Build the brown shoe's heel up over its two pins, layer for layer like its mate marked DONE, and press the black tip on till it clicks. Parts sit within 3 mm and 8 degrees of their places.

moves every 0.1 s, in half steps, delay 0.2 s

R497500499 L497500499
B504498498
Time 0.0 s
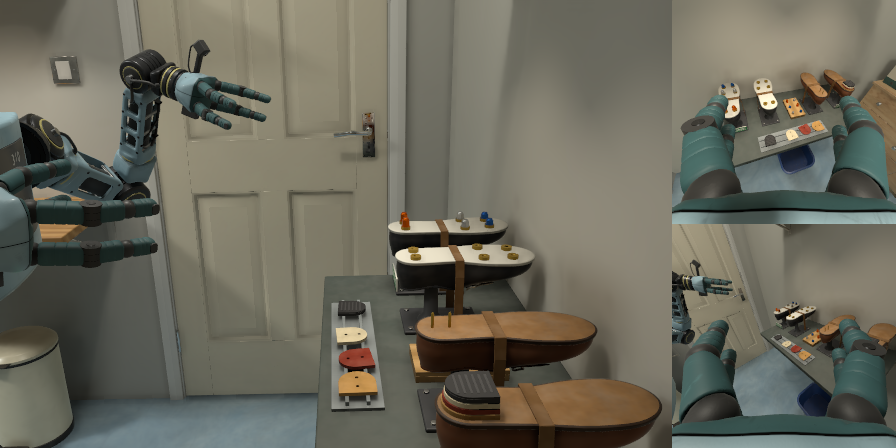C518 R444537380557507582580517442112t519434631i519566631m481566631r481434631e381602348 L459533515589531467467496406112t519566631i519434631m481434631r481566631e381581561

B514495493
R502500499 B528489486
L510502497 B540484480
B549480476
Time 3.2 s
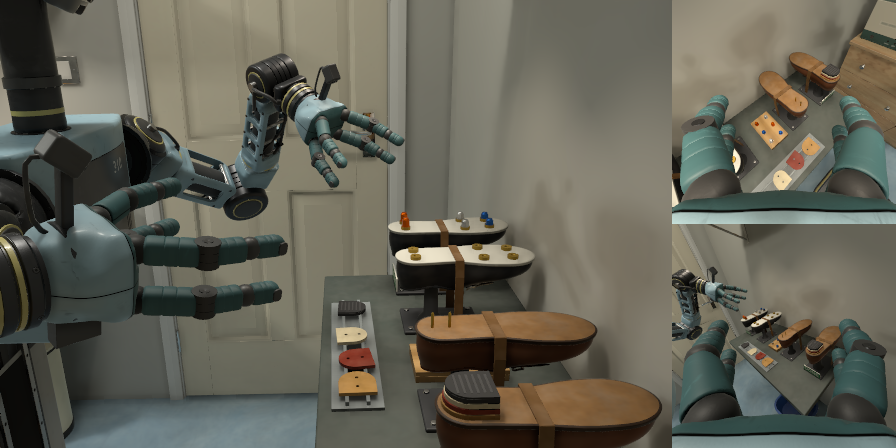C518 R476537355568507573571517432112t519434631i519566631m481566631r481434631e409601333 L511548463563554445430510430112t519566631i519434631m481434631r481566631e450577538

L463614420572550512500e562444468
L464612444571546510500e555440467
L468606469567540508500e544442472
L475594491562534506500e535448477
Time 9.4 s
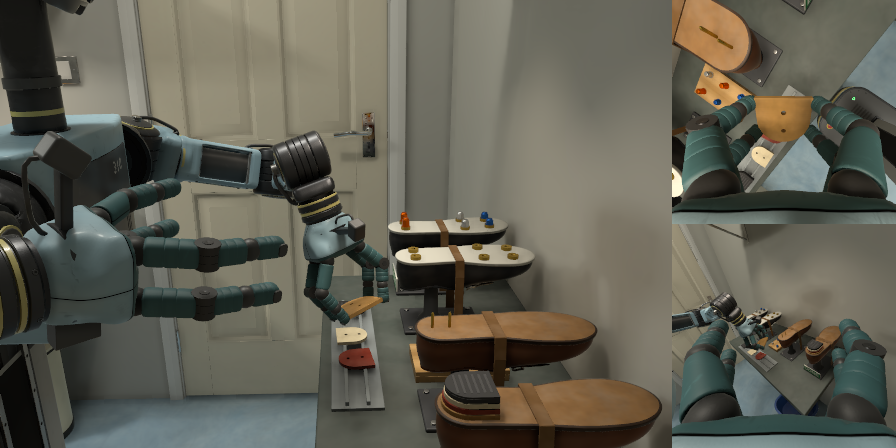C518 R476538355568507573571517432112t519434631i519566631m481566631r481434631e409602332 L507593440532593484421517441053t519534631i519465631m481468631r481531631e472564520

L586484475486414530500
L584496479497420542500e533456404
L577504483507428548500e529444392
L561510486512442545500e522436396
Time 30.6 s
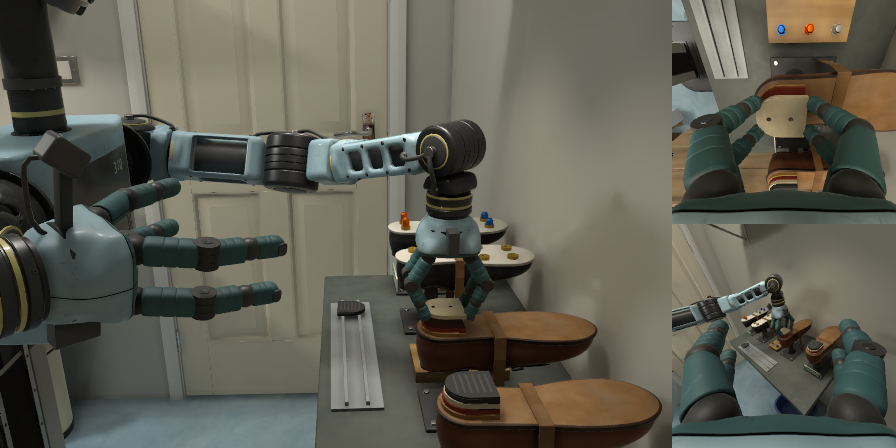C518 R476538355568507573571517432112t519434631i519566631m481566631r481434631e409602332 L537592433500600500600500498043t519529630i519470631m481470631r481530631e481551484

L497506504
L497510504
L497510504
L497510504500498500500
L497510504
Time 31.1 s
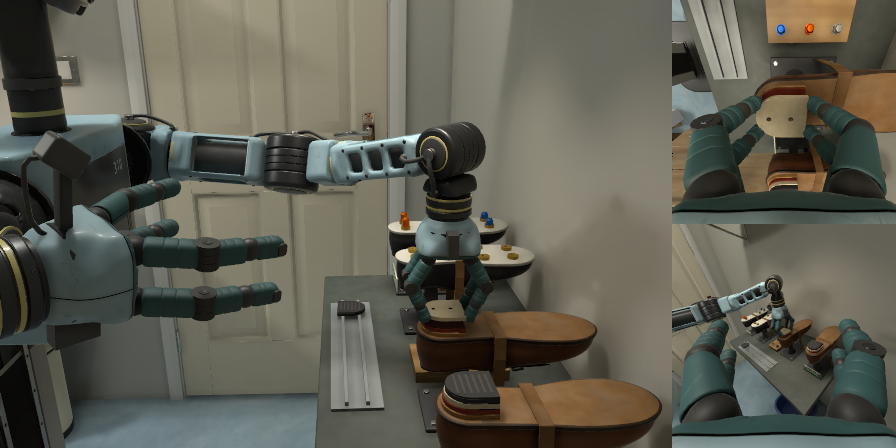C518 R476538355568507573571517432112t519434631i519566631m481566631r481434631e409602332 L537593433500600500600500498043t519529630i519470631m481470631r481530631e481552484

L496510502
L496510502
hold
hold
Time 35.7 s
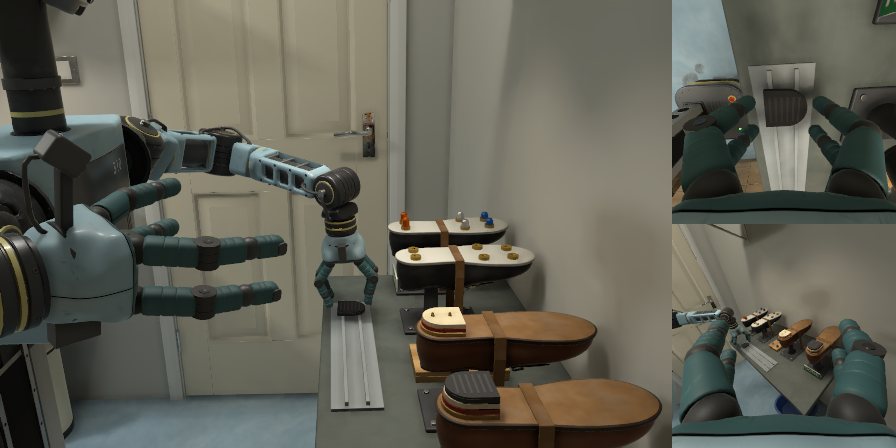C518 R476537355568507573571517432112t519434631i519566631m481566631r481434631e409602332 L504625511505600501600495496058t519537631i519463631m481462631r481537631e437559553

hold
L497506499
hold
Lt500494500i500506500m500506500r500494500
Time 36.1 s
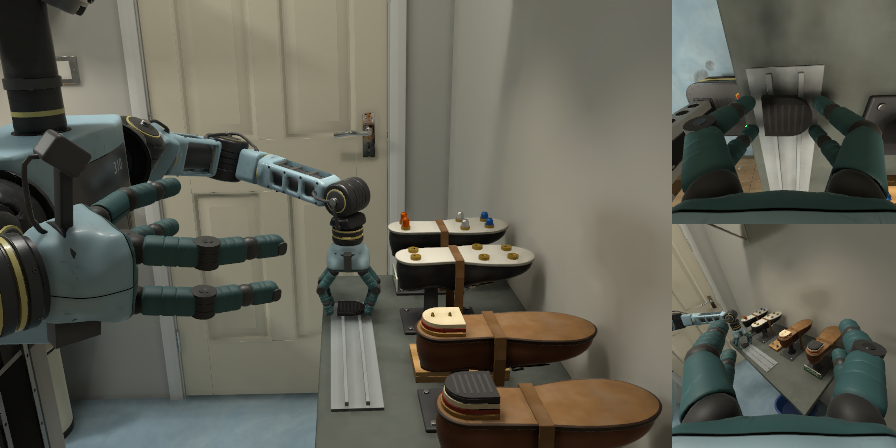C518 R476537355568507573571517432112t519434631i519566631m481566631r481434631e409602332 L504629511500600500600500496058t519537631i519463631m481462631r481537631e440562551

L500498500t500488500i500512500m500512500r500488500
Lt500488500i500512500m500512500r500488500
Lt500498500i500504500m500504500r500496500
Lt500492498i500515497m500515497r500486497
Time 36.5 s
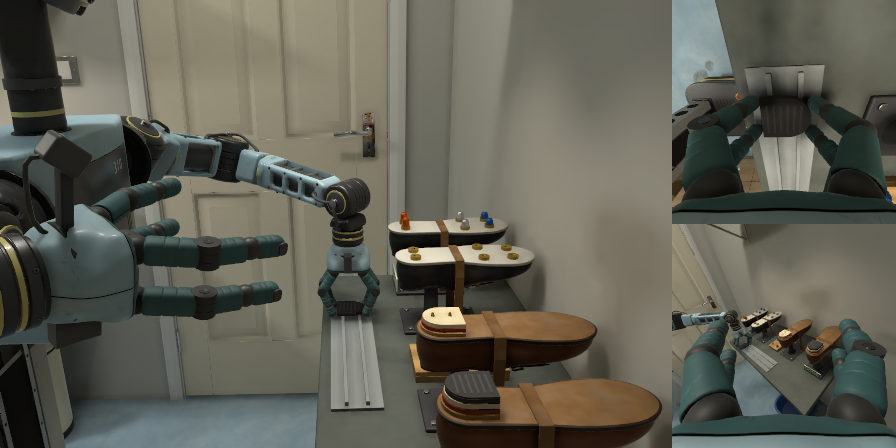C518 R476537355568507573571517432112t519434631i519566631m481566631r481434631e409602332 L504629511500600500600500496045t519530631i519469631m481469631r481531631e440562551

Lt500484495i500527491m500527491r500474491
Lt500479493i500533488m500533488r500467488
Lm500531488r500468488
Lt499481494
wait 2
L494472501498500492500
L490442498497500481500
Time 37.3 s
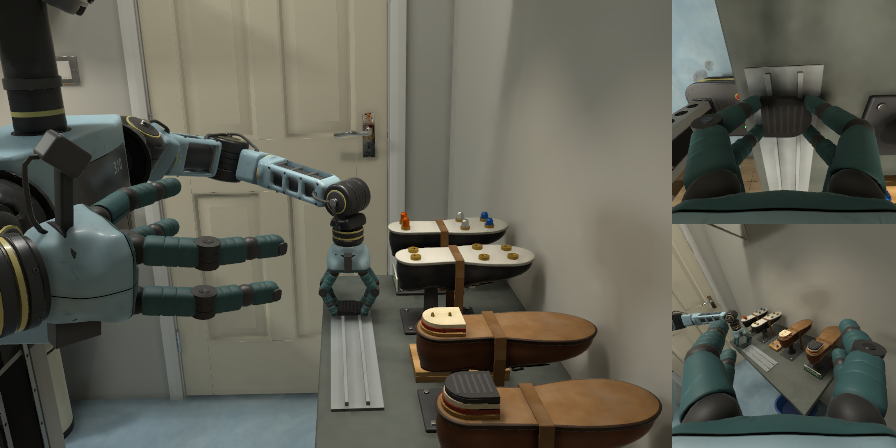C518 R476537355568507573571517432112t519434631i519566631m481566631r481434631e409602332 L504629511500600500600500496041t519528630i519471631m481471631r481529631e440562551

L486410490493504461500
L481396476492512446500
L481394456498534449500
L487402437508556460500
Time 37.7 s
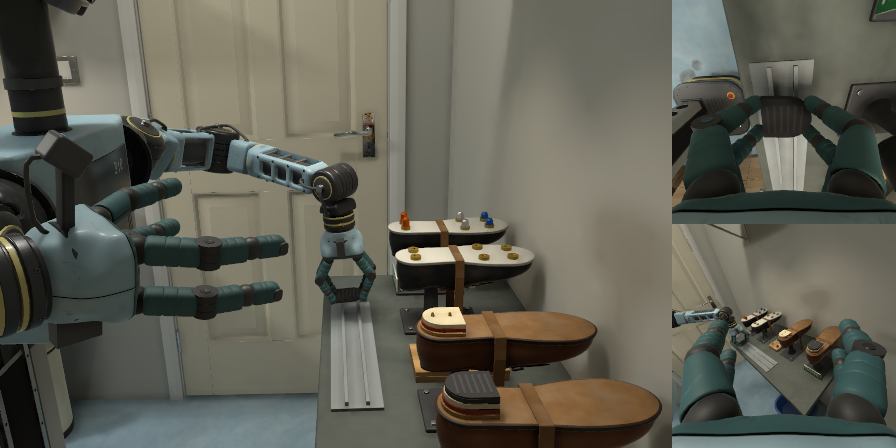C518 R476537355568507573571517432112t519434631i519566631m481566631r481434631e409602332 L504620510513599498599487495041t519528630i519471631m481471631r481529631e435558554

L495418426519576476500
L500434421527586486500
L500444421530592493500
L500448419531592495500
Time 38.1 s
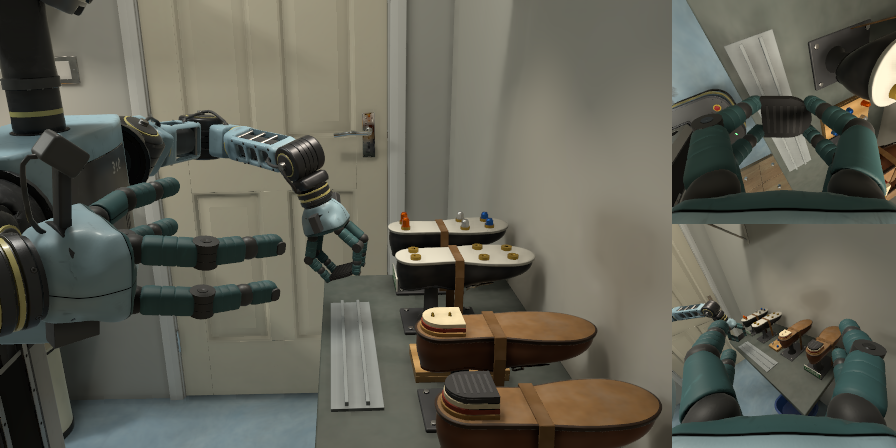C518 R476537355568507573571517432112t519434631i519566631m481566631r481434631e409602332 L502604500534594495587467464041t519528630i519471631m481471631r481529631e428551557

L503452415531592495500e583520464
L510456411533592494500e591516455
L520462408533590494500
L528466406533590494500
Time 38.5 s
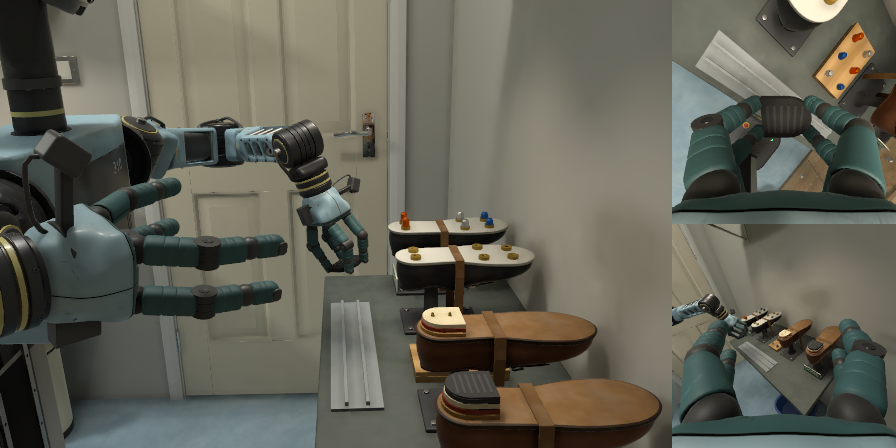C518 R476537355568507573571517432112t519434631i519566631m481566631r481434631e409602332 L503596487534594494555475420041t519528630i519471631m481471631r481529631e439555553

L535468407531590495500
L540470407530590493500
L545476409530590493500
L548480410530588493500
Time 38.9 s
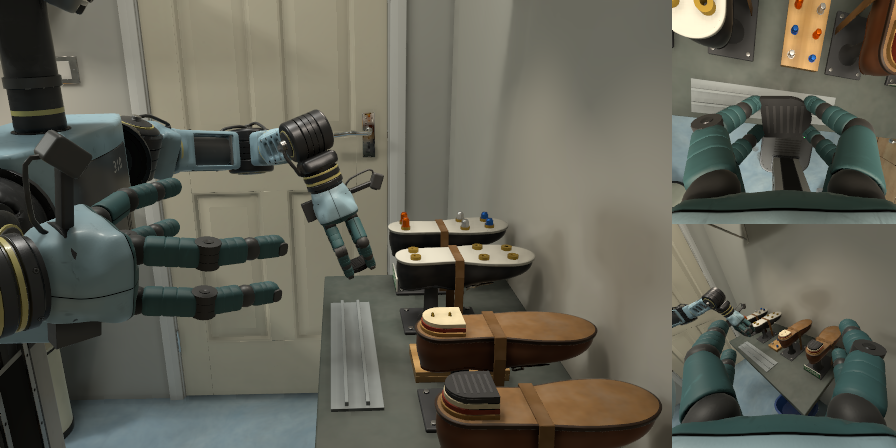C518 R476538355568507573571517432112t519434631i519566631m481566631r481434631e409601333 L508590471533594495507492401041t519528630i519471631m481471631r481529631e456557543

L551484412531588495500
L554488413532590497500
L556492417530592502500
L556494421529592508500
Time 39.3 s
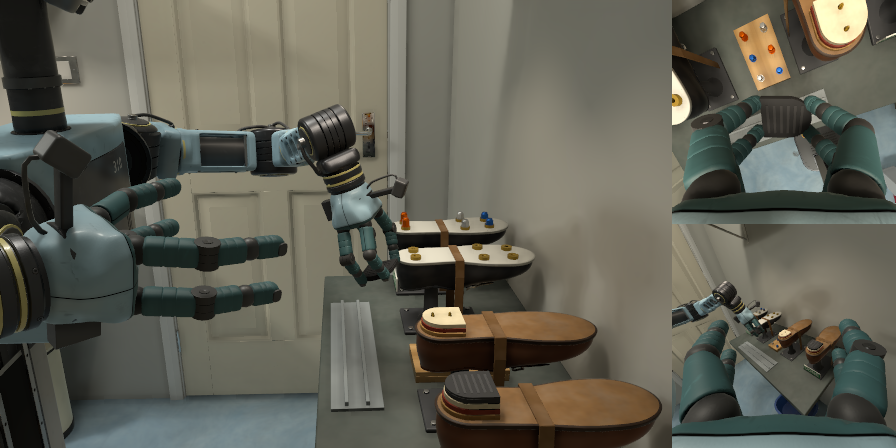C518 R476537355568507573571517432112t519434631i519566631m481566631r481434631e409601333 L516587456533594495457510410041t519528630i519471631m481471631r481529631e469555529

L555498428526592516500
L556504435525592523500
L556510439522592529500
L555516444518588531500
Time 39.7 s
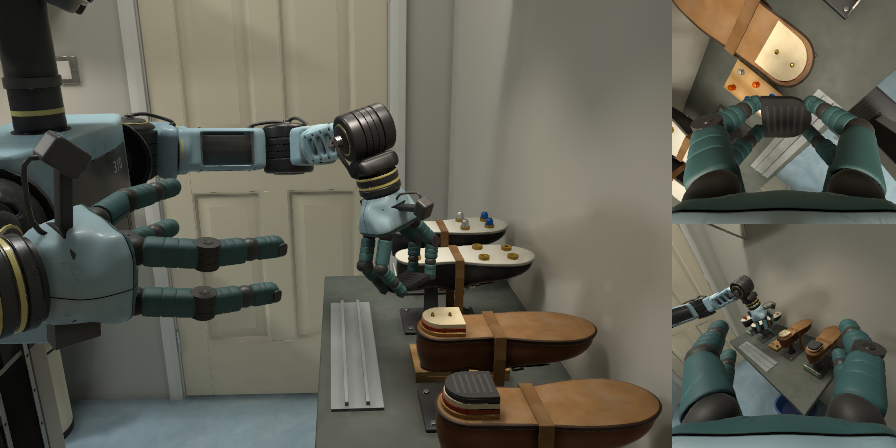C518 R476538355568507573571517432112t519434631i519566631m481566631r481434631e409601333 L525586443524597496418518446041t519528630i519471631m481471631r481529631e477551514

L548520454511572530500
L540520468506552524500
L525518483503530514500
L513512495
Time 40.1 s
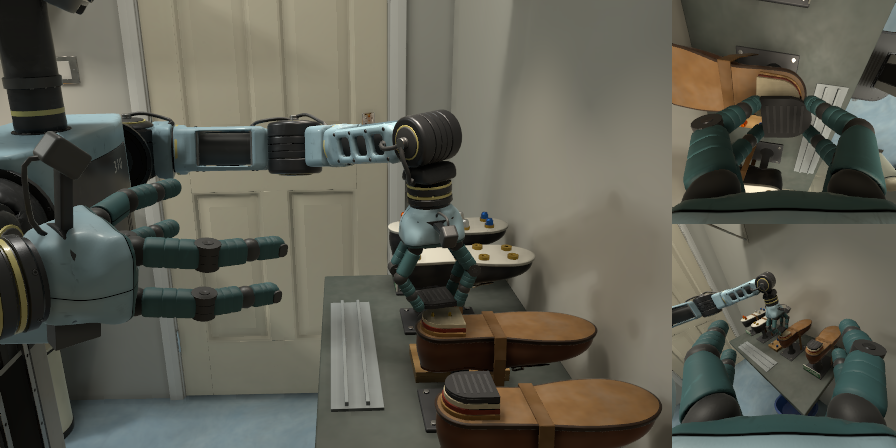C518 R476538355568507573571517432112t519434631i519566631m481566631r481434631e409601333 L534589434505600500400505492041t519528630i519471631m481471631r481529631e482547494

hold
hold
hold
L499500503t499482495i501532488m501531488r501469488
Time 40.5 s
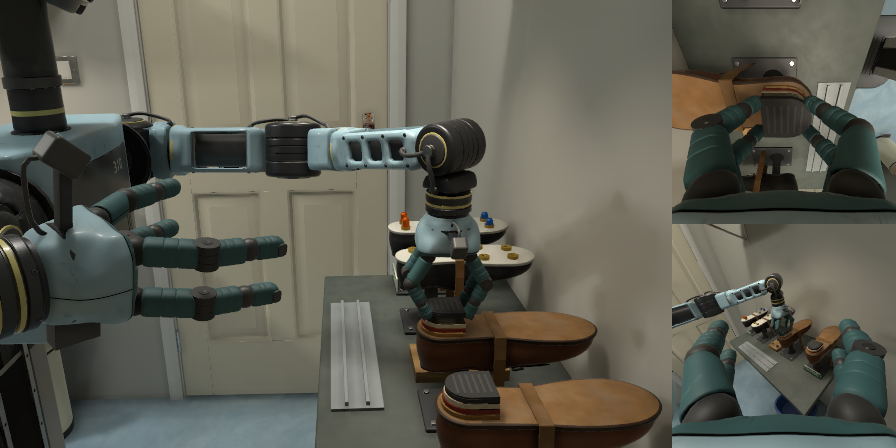C518 R476538355568507573571517432112t519434631i519566631m481566631r481434631e409601333 L537591432500600500400500501041t519528630i519471631m481471631r481529631e482546485

Li501532488m501531488r501469488
Li501532488m501531488r501469488
Li501532488m501531488r501469488
Li501532488m501531488r501469488
Li501532488m501531488r501469488
Li501532488m501531488r501469488
L496498505i501532488m501531488r501469488
Li501532488m502531488r502469488
Li502532488m502531488r502469488
Li502532488m502531488r502469488
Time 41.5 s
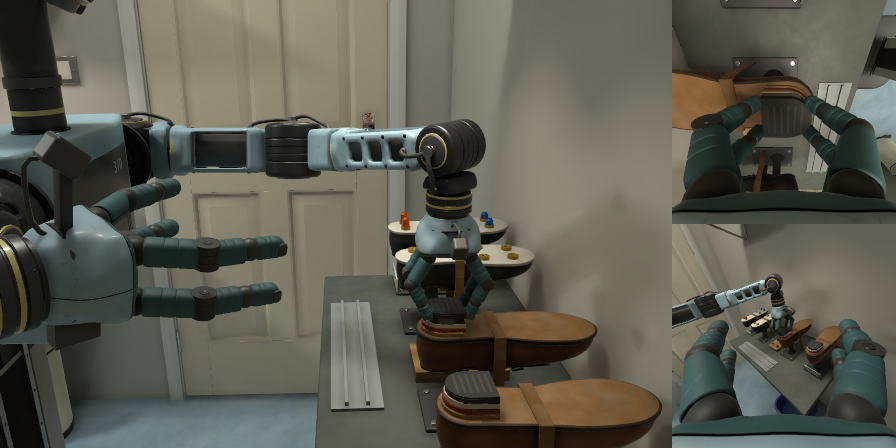C518 R476538355568507573571517432112t519434631i519566631m481566631r481434631e409601333 L537591433500600500400500501041t519528630i519471631m481471631r481529631e482546486

Li502532488m502531488r502469488
Li502532488m502531488r502469488
Li502532488m502531488r502469488
L499502503i502532488m502531488r502469488
L499506503i502532487m502531488r502469488
L499510503i502532487m502531488r502469488
L498512501i502532488m502531488r502469488
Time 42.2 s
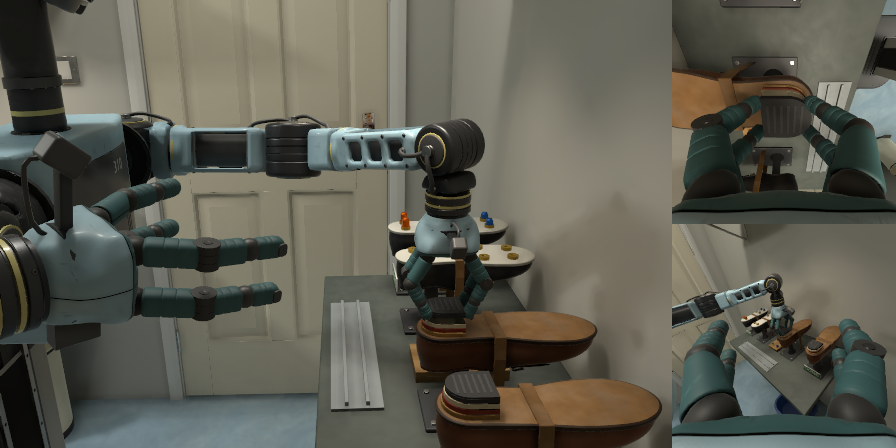C518 R476538355568507573571517432112t519434631i519566631m481566631r481434631e409601333 L537591433500600500400500501041t519528630i519471631m481471631r481529631e482546486

L496510502i502531488m502531488r502469488
Li502531488m502531488r502469488
L497504504i502531488m502531488r502469488
Li502531488m502531488r502469488
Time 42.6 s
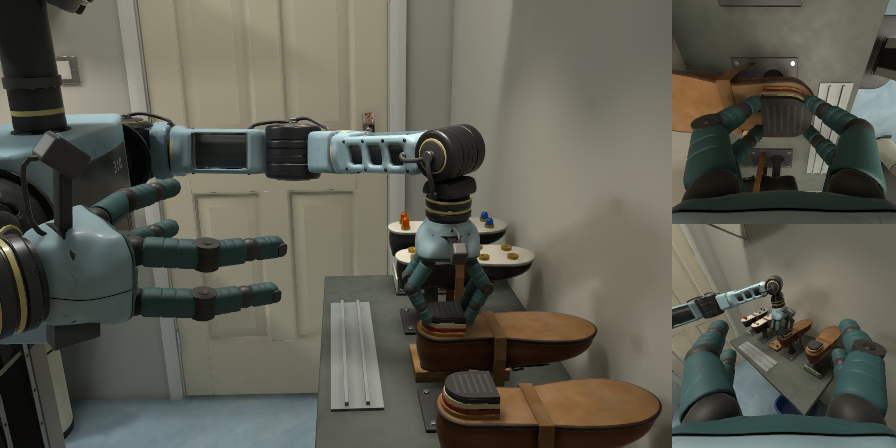C518 R476538355568507573571517432112t519434631i519566631m481566631r481434631e409601333 L537593433500600500400500501041t519528630i519471631m481471631r481529631e482547486

Li502531488m502531488r502469488
Li502531488m502531488r502469488
Lt499486497i502524493m502524493r502476493
Lt500495499i501509498m501508498r501492498
L499502503t500501500i500499500m500499500r500501500
Lt500503500i500497500m500497500r500503500
L497498504t500505500i500495500m500495500r500504500
L496480502t499505500i500495500m500495500r500505500
L494460501t499505500
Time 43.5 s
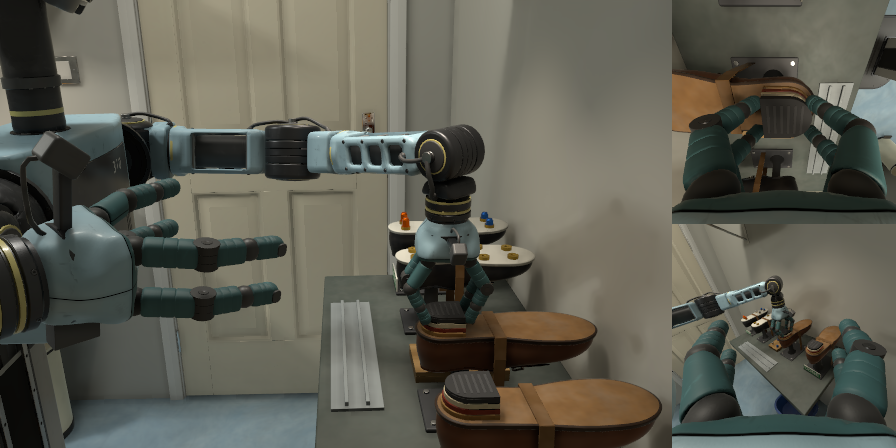C518 R476538355568507573571517432112t519434631i519566631m481566631r481434631e409601333 L537593433500600500400500501045t520530630i519469631m481469631r481531631e482547486

L494458501t499503500
L494470501t500494501i500506500m500506500r500494500
L496488502t500488501i500512500m500512500r500488500
L499500503t500488500m500512500
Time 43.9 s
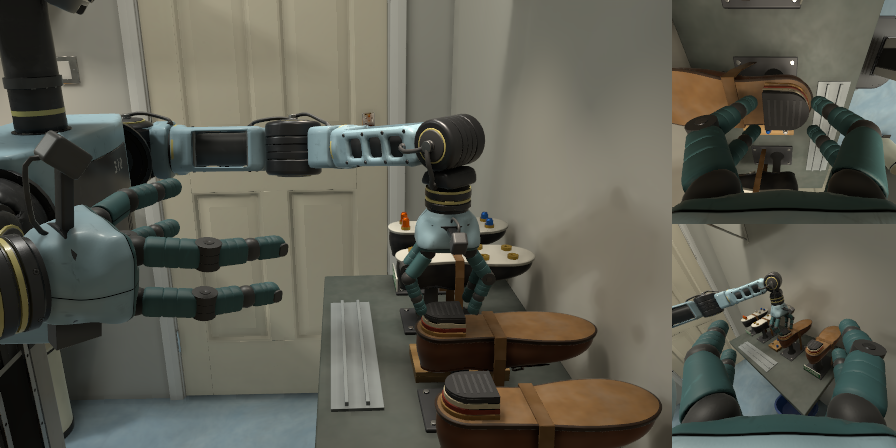C518 R476538355568507573571517432112t519434631i519566631m481566631r481434631e409601333 L536589433501600500400501501055t519536630i519464631m481465631r481536631e482545486

L499504503t500488500i500512500m500512500r500488500
L496506502
L496506502t500495499i500508498m500508498r500492498
L496506502t500496500i500503500m500504500r500497500
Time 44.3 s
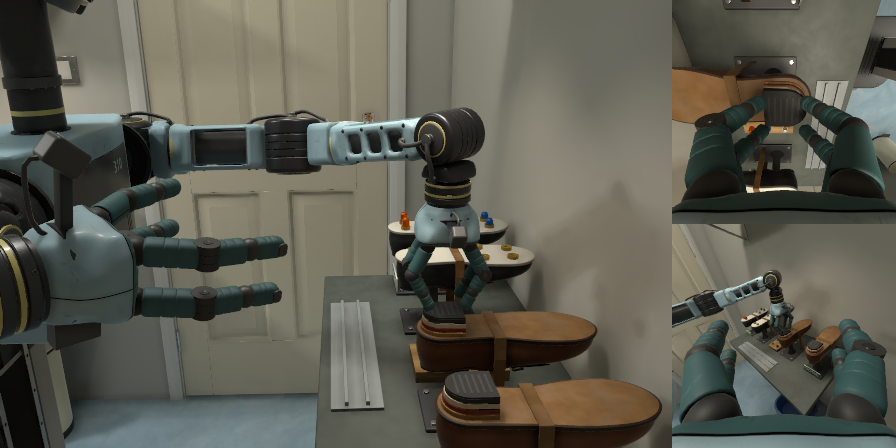C518 R476538355568507573571517432112t519434631i519566631m481566631r481434631e409601333 L536588433500600500400500501031t519523631i519476631m481476631r481524631e482544486

Lt500499500m500501500
Lt500492497i500512496m500512496r500488496
Lt500499501i500502501m500501501r500498501
Lt500495499i500508498m500508498r500492498
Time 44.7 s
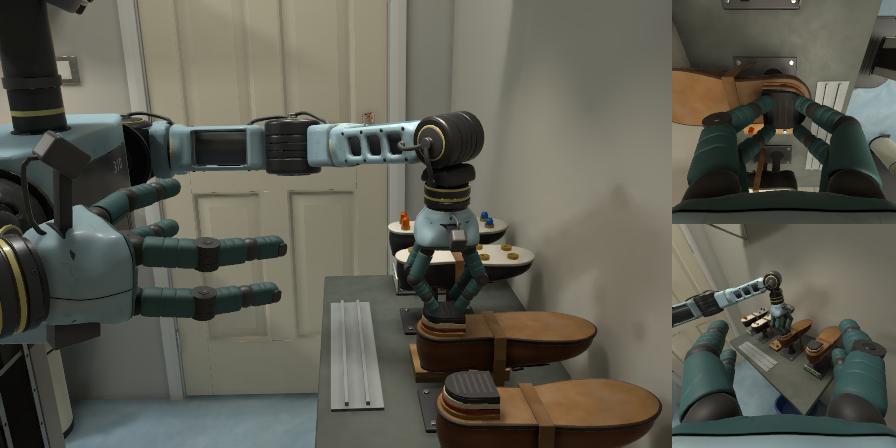C518 R476538355568507573571517432112t519434631i519566631m481566631r481434631e409601333 L536589433500600500400500501019t519517631i519482630m481483630r481518630e482545486

Lt500503502i500496502m500496502r500504502
hold
L497502504r500504502
L497508504i500498501r500502501
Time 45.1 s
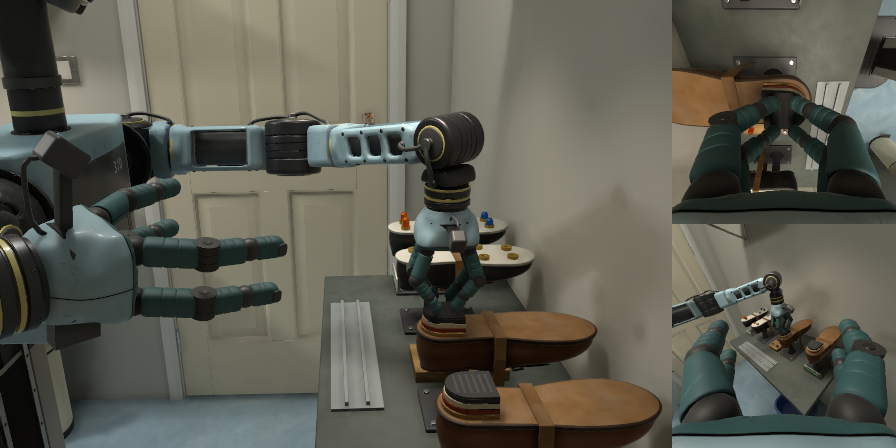C518 R476538355568507573571517432112t519434631i519566631m481566631r481434631e409601333 L536589433500600500400500501011t519514631i519487630m481487630r481513630e482545486

L497512504
L498514501
L498516501
L499522503
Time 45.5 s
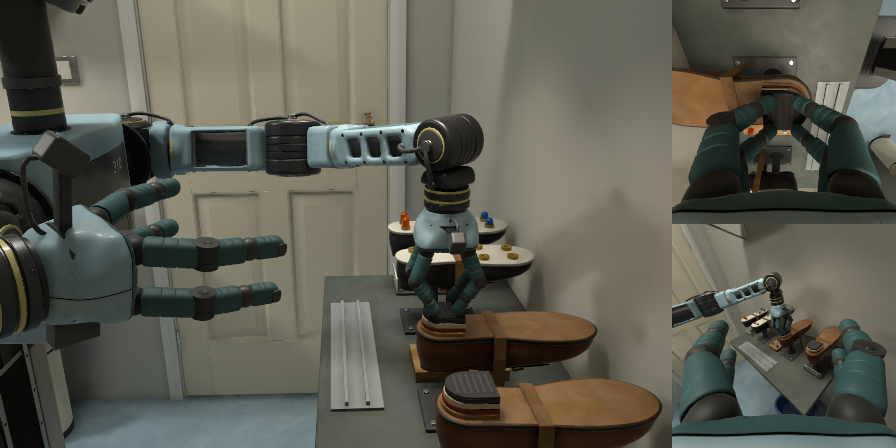C518 R476537355568507573571517432112t519434631i519566631m481566631r481434631e409601333 L536590433500600500400500501015t519515631i519484631m481484631r481516631e482545486

L499526503
L501530502
L501502502t500502501
Lm500500501r500502501
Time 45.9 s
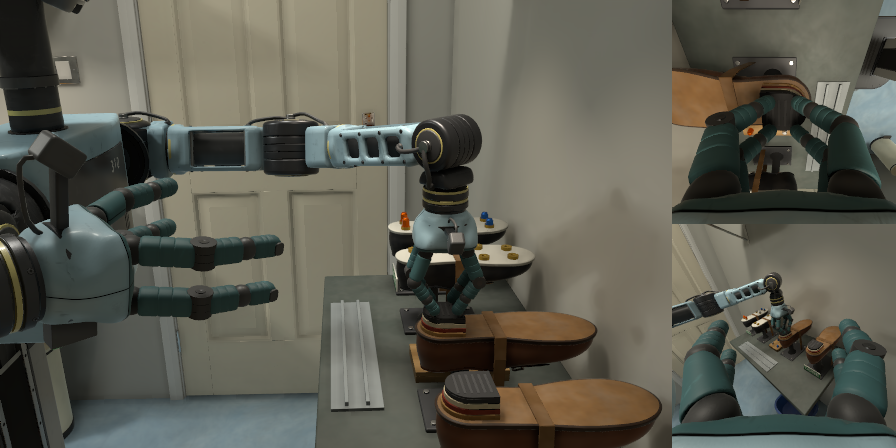C518 R475537355568507573571517432112t519434631i519566631m481566631r481434631e409601333 L536590433501600500400501501015t519515631i519483631m481484631r481515630e482545486

hold
hold
Lt500501500
hold
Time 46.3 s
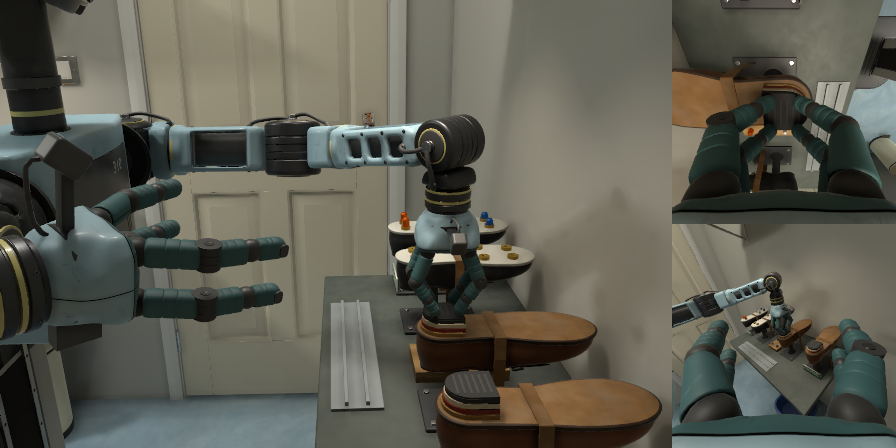C518 R476538355568507573571517432112t519434631i519566631m481566631r481434631e409602333 L536590433500600500400500501016t519517631i519484631m481484631r481517631e482545486

L496500502r500499500
L496496502
L496492502
Lt500499500
hold
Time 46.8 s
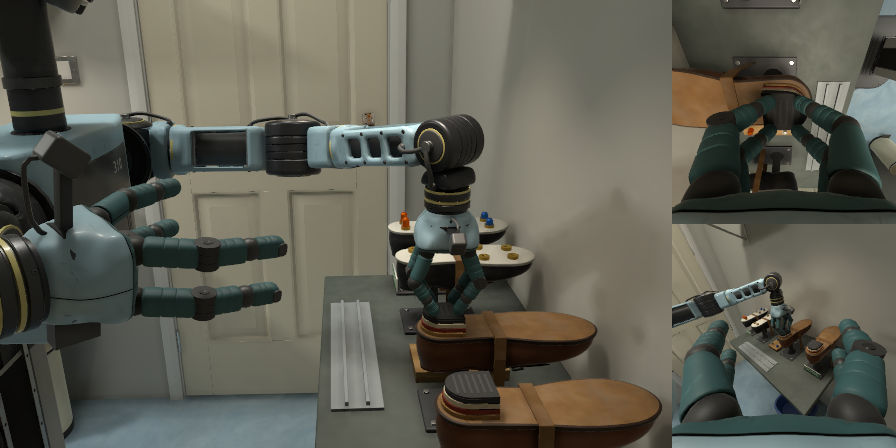C518 R476538355568507573571517432112t519434631i519566631m481566631r481434631e409601333 L536590433500600500400500501017t519517631i519484631m481484631r481516631e482545486

L497496504
hold
hold
hold
L494468501497500499500t500510500i500490500m500490500r500511500
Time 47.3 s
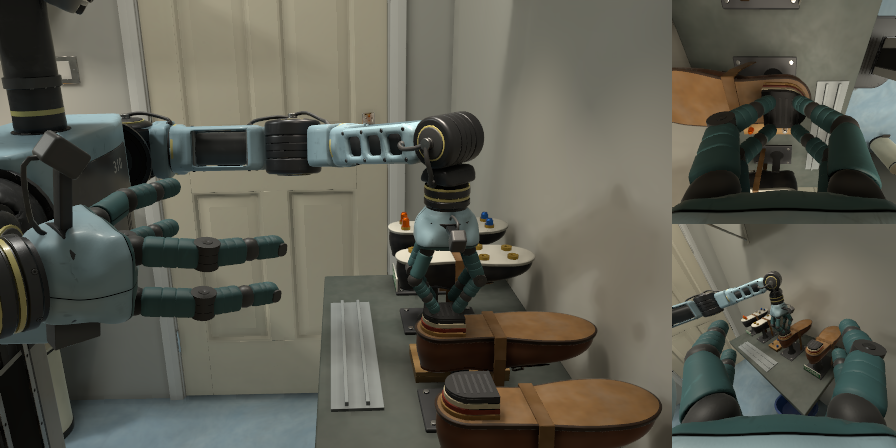C518 R476537355568507573571517432112t519434631i519566631m481566631r481434631e409601333 L536589433500600500400500501016t519516631i519484631m481484632r481516631e482545486

L485436501495500496500t500522500i500478500m500478500r500523500
L461416502488500486500t500528500i500472500m500472499r500528500
L432418504483500475500
L404442507478498466500
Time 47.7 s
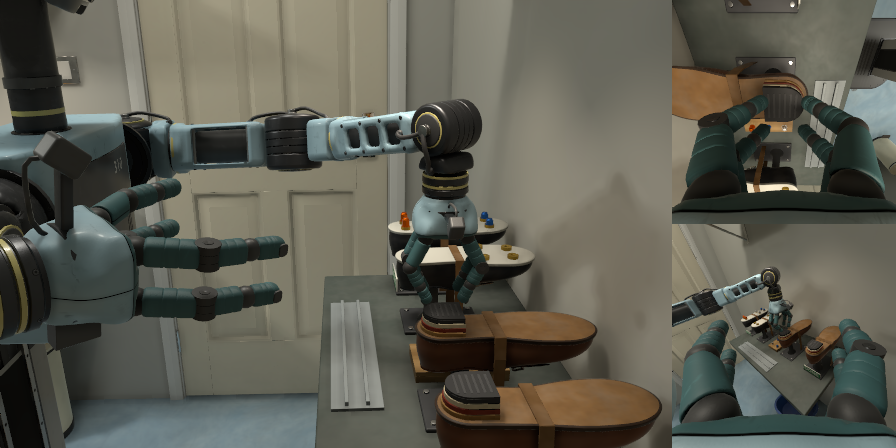C518 R476538355568507573571517432112t519434631i519566631m481566631r481434631e409601333 L535583433502600499400502501043t519530632i519471632m481471632r481529632e482543487

L385464508476500463500
L374484505479500468500m500498500
L374492505484500477500
L397496502489500488500
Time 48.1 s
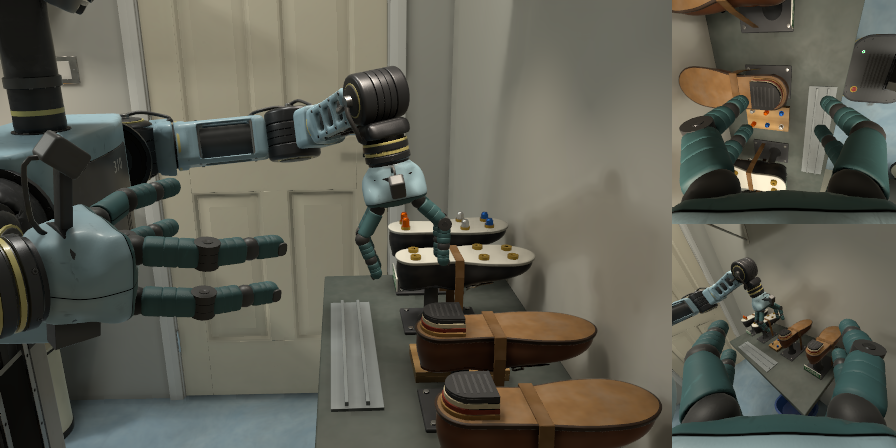C518 R476537355568507573571517432112t519434631i519566631m481566631r481434631e409601333 L521574433521597487402521499074t519546631i519455631m481455631r481545631e480543504

L427498502
L458500502
hold
hold
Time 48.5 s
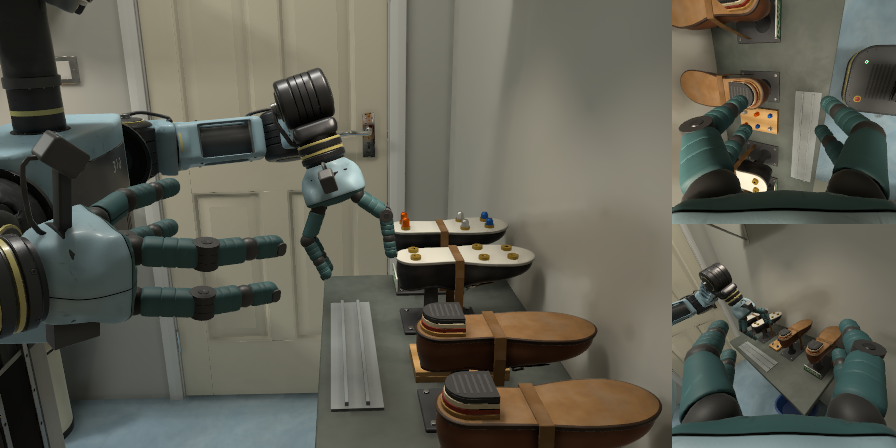C518 R476537355568507573571517432112t519434631i519566631m481566631r481434631e409601333 L506573433529594482404530498075t519546631i519455631m481454631r481545631e477545515

hold
hold
hold
hold
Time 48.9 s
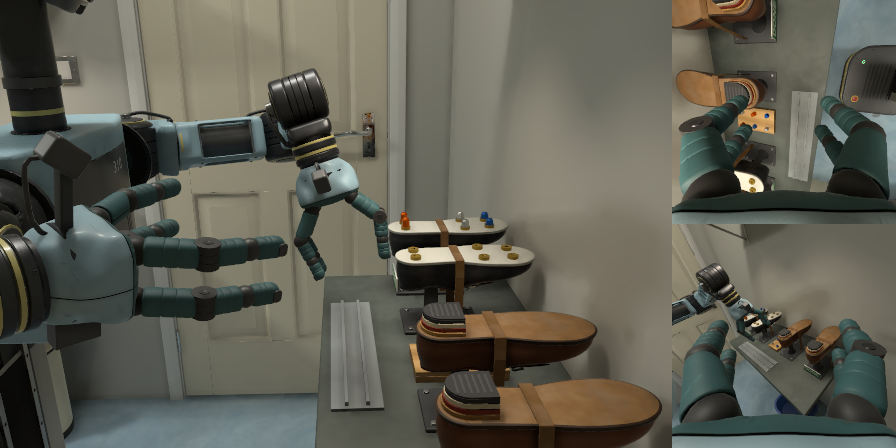C518 R476538355568507573571517432112t519434631i519566631m481566631r481434631e409601333 L504573433529594481404529498075t519546631i519455631m481454631r481545631e477545515

hold
hold
hold
hold
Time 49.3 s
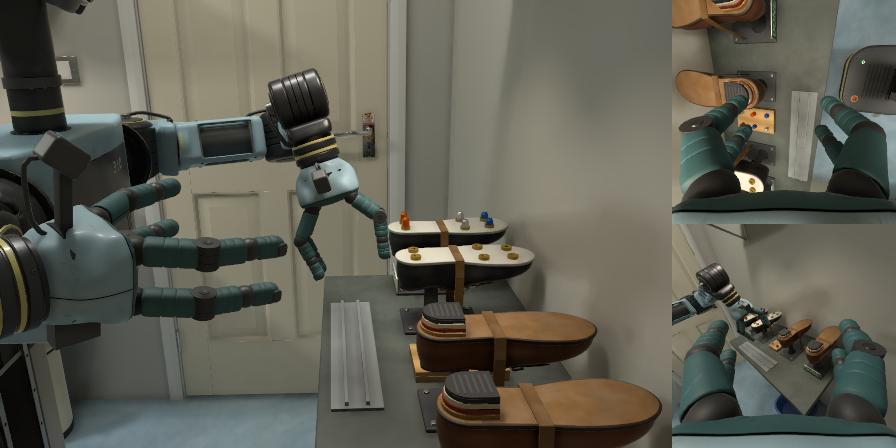C518 R476538355568507573571517432112t519434631i519566631m481566631r481434631e409601333 L504573433528594482404528498075t519546631i519455631m481454631r481545631e477545515

hold
hold
hold
hold
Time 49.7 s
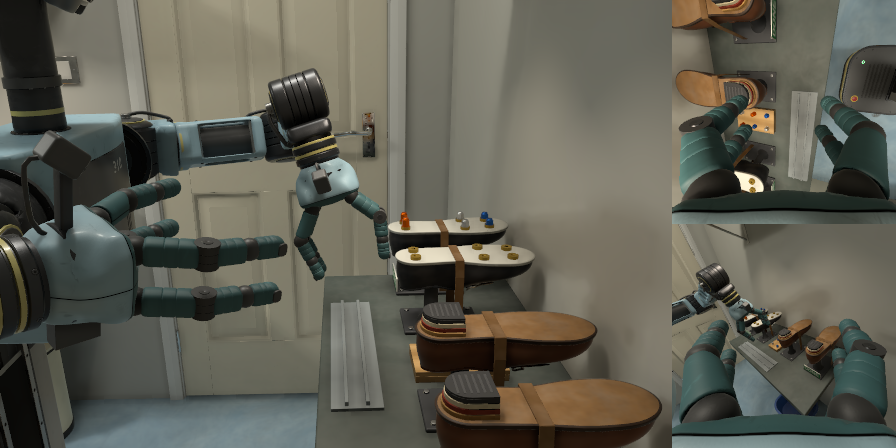C518 R476538355568507573571517432112t519434631i519566631m481566631r481434631e409601333 L504573433528594482404528498075t519546631i519455631m481454631r481545631e477545515

done
